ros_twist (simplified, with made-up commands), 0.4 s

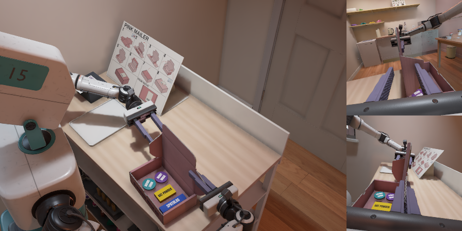R 515 -131 172, -10 99 -14, 100 10 0, 3. L 486 76 171, 8 -99 -14, -100 -9 0, 56. Base. Camera 63 -796 1274, 34 61 -71, 87 -49 0

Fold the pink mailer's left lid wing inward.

right_twist: {linear: {x: 0.000, y: 0.000, z: 0.000}, angular: {x: 0.00, y: 0.00, z: 0.00}}
right_gripper: {position: 0.000}
left_twist: {linear: {x: 0.031, y: -0.068, z: 0.000}, angular: {x: 0.00, y: 0.00, z: 0.00}}
left_gripper: {position: 0.016}
cmd_vel: {linear: {x: 0.000, y: 0.000}, angular: {z: 0.000}}
